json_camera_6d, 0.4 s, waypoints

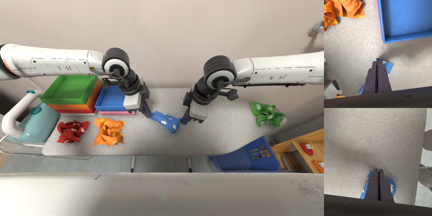R 99 56 473, -14 54 83, -22 80 -56, 3. L -61 29 489, 21 56 80, 0 -82 57, 3. Base. Head 0 55. Camera 1342, 0 -57 -82
{"right": {"position": [0.099, 0.056, 0.473], "rotation": [0.966, 0.257, -0.009, -0.218, 0.801, -0.558], "gripper": 0.003}, "left": {"position": [-0.061, 0.029, 0.489], "rotation": [-0.977, 0.120, 0.178, 0.003, -0.822, 0.570], "gripper": 0.003}, "base": [0.000, 0.000, 0.000], "head": [0.001, 0.959]}

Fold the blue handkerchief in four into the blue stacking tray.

{"right": {"position": [0.108, 0.010, 0.444], "rotation": [0.973, 0.209, 0.098, -0.118, 0.814, -0.569], "gripper": 0.005}, "left": {"position": [-0.057, -0.006, 0.455], "rotation": [-0.974, 0.050, 0.220, 0.087, -0.815, 0.573], "gripper": 0.000}, "base": [0.000, 0.000, 0.000], "head": [-0.001, 0.958]}
